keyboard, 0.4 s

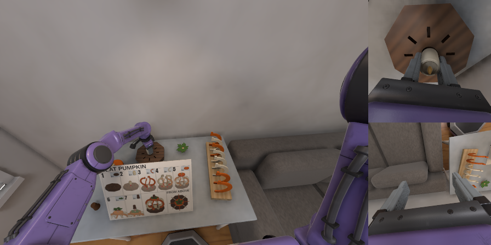R 526 264 200, 0 100 0, -99 0 -13, 94. L -237 714 480, 0 100 0, -61 0 79, 37. Base. Head -7 43. Camera 784, 0 69 73, 100 0 0

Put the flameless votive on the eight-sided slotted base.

L> f9 w1 x10
